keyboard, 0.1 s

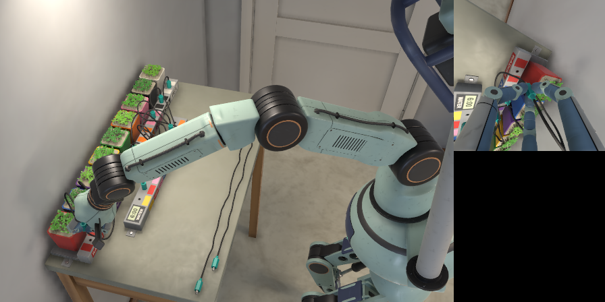R -343 958 621, -46 88 12, -84 -47 26, 7, tips 0 -11 145, 10 6 145, -10 6 145. Base. Camera 1909, 0 74 67, 100 0 0

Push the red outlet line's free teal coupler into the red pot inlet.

> z15
